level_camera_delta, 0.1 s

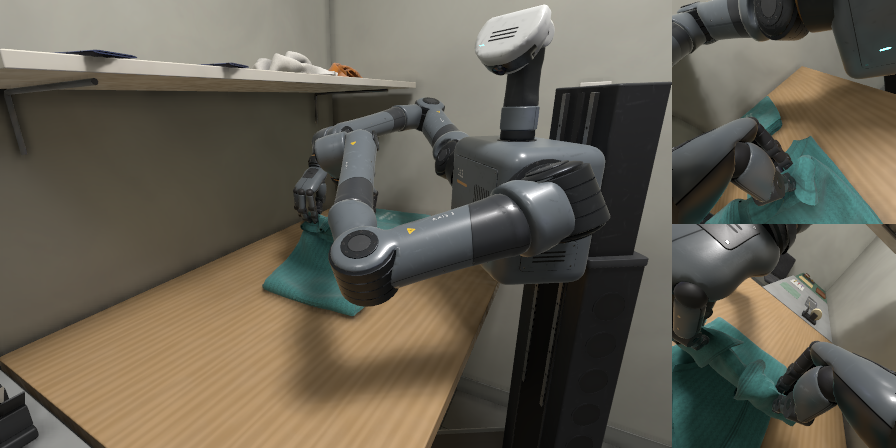R -70 293 980, 1 100 0, -55 0 -83, 2, tips 16 34 124, 24 51 125, 6 53 125, -13 48 122. L 65 290 895, 1 100 0, -55 1 -83, 2, tips 15 -31 124, 24 -50 125, 6 -50 125, -13 -49 121. Base. Camera 1251, -1 31 95, 100 3 0

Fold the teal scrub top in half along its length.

R492499485500496500498t507543478i498475487m500486492r501499500 L495500489499496500498t507458480i498525487m500515492r501502499 B500500483
